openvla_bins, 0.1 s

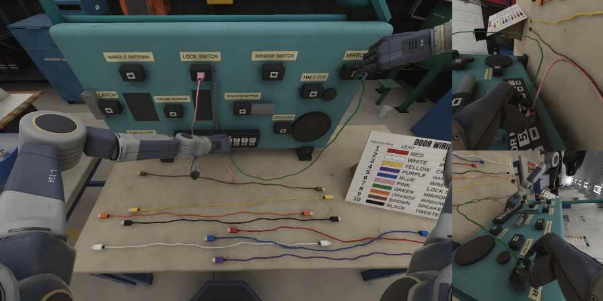R 412 -232 539, -5 -3 100, -100 8 -5, 11, tips 15 29 124, 15 66 126, 6 43 74, -10 41 66, -21 39 59. L -21 -10 787, -1 -5 100, -100 1 -1, 4, tips 15 -34 125, 16 -61 126, 7 -45 63, -10 -43 56, -22 -42 50. Base. Head 0 48. Camera 711, 0 -67 -75

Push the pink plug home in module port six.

128 128 128 128 128 128 29 128 128 128 128 128 128 128 128 128 128 128 128 128 128 128 127 126 129 127 129 129 0 129 123 125 129 133 125 128 128 128 128 128 128 128 128 129 128 128 128 128 128
